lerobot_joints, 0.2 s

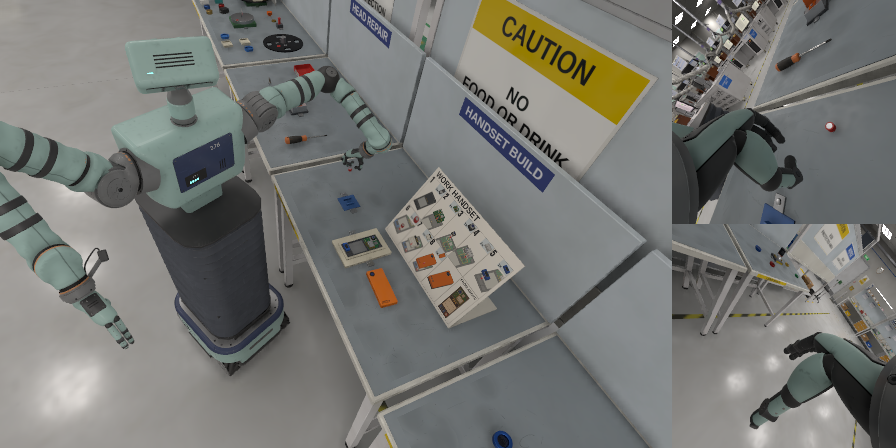R joints 20 147 -51 141 32 -5 98, 308 -411 209, 0 0 -100, 100 0 0, 81, tips 13 -10 103, 18 89 104, 3 90 105. L joints -11 95 -12 95 145 -118 -123, 209 547 67, 1 -1 -100, 94 33 1, 12, tips 14 -22 90, 14 -57 92, 5 -37 62. Torso joints 270. Base. Camera 885 -397 1041, -40 52 -75, 73 67 8
{"right_j1.pos": 19.9, "right_j2.pos": 146.9, "right_j3.pos": -50.8, "right_j4.pos": 141.5, "right_j5.pos": 31.6, "right_j6.pos": -5.0, "right_j7.pos": 97.8, "right_grip.pos": 100, "right_thumb_x.pos": 12.6, "right_thumb_y.pos": -10.3, "right_thumb_z.pos": 103.3, "right_index_x.pos": 17.8, "right_index_y.pos": 89.0, "right_index_z.pos": 104.3, "right_middle_x.pos": 3.4, "right_middle_y.pos": 89.6, "right_middle_z.pos": 105.3, "left_j1.pos": -11.3, "left_j2.pos": 94.9, "left_j3.pos": -12.1, "left_j4.pos": 94.9, "left_j5.pos": 145.4, "left_j6.pos": -118.0, "left_j7.pos": -122.9, "left_grip.pos": 15, "left_thumb_x.pos": 14.2, "left_thumb_y.pos": -21.9, "left_thumb_z.pos": 90.3, "left_index_x.pos": 14.3, "left_index_y.pos": -57.1, "left_index_z.pos": 91.8, "left_middle_x.pos": 5.3, "left_middle_y.pos": -36.5, "left_middle_z.pos": 62.2, "t1.pos": 270.3, "forward.pos": 0.0, "left.pos": 0.0, "turn_left.pos": 0.0}

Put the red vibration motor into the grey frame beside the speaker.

{"right_j1.pos": 19.9, "right_j2.pos": 146.9, "right_j3.pos": -50.7, "right_j4.pos": 141.5, "right_j5.pos": 31.6, "right_j6.pos": -5.1, "right_j7.pos": 97.9, "right_grip.pos": 100, "right_thumb_x.pos": 12.6, "right_thumb_y.pos": -10.3, "right_thumb_z.pos": 103.3, "right_index_x.pos": 17.8, "right_index_y.pos": 89.0, "right_index_z.pos": 104.3, "right_middle_x.pos": 3.4, "right_middle_y.pos": 89.6, "right_middle_z.pos": 105.3, "left_j1.pos": -20.2, "left_j2.pos": 93.7, "left_j3.pos": -7.1, "left_j4.pos": 92.2, "left_j5.pos": 137.3, "left_j6.pos": -116.0, "left_j7.pos": -135.3, "left_grip.pos": 15, "left_thumb_x.pos": 14.2, "left_thumb_y.pos": -21.8, "left_thumb_z.pos": 90.3, "left_index_x.pos": 14.3, "left_index_y.pos": -56.9, "left_index_z.pos": 91.1, "left_middle_x.pos": 5.3, "left_middle_y.pos": -36.7, "left_middle_z.pos": 61.5, "t1.pos": 270.3, "forward.pos": 0.0, "left.pos": 0.0, "turn_left.pos": 0.0}
